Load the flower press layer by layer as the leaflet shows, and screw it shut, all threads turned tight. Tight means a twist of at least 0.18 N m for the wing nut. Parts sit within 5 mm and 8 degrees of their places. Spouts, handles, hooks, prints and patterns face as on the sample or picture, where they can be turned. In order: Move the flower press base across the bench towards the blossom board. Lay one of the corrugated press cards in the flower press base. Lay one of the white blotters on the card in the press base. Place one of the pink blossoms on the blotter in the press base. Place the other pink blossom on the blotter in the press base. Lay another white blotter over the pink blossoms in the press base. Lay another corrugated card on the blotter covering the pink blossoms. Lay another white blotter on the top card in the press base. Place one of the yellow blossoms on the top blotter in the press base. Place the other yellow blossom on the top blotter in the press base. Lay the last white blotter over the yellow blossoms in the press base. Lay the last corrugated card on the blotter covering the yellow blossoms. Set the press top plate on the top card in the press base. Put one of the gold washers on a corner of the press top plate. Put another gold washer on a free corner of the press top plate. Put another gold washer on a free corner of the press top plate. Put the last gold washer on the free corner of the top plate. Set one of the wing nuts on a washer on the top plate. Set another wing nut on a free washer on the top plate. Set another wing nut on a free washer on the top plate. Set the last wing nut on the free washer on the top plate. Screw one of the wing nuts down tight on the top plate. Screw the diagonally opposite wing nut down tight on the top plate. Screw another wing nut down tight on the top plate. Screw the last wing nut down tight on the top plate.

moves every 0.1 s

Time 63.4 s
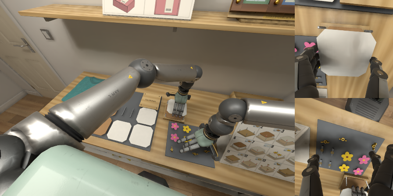C549 R567648296500600500401500490126t500424645i523602629m500574646r477601631e626545267 L554655362500600500524500597126t500578644i523430646m500430646r477430646e494556324 E519549

L505500500
hold
hold
L497499499500499500500
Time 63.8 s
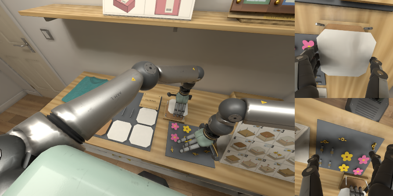C549 R567648296500600500401500490126t500424645i523602629m500574646r477601631e626545267 L556655362500600500523500597126t500578644i523430646m500430646r477430646e497557322 E519549

hold
hold
hold
hold
L496499499
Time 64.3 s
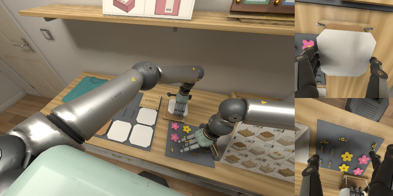C549 R567648296500600500401500490126t500424645i523602629m500574646r477601631e626545267 L556655362500600500523500597126t500578644i523430646m500430646r477430646e497557322 E519549

hold
hold
L498499498
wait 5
L492501496501500500500
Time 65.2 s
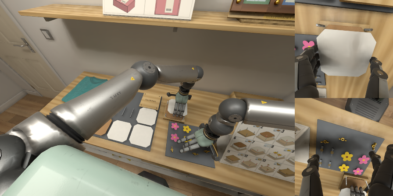C549 R567648296500600500401500490126t500424645i523602629m500574646r477601631e626545267 L555655362500600500523500597126t500578644i523430646m500430646r477430646e497557323 E519549

L488503495
L489507497501500499500
L494512498
L497514498
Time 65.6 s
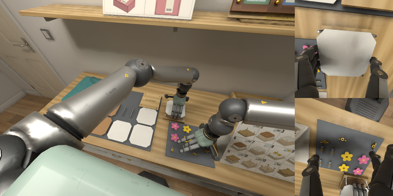C549 R567648296500600500401500490126t500424645i523602629m500574646r477601631e626545267 L552659361500600501523499597126t500578644i523430646m500430646r477430646e492557326 E519549

L499514498
L499514499
L499512499
L498507499
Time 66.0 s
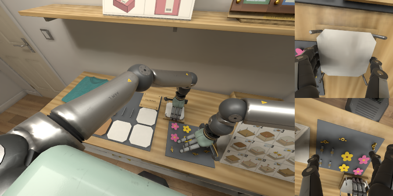C549 R567648296500600500401500490126t500424645i523602629m500574646r477601631e626545267 L552664361500600501523499597126t500578644i523430646m500430646r477430646e493562325 E519549

hold
hold
hold
Rt500504500m500496500 Lt500497502i500502501m500502501r500502501
Rt500507500m500492500 L498499499501501500500t500499500i500500501m500500501r500500501
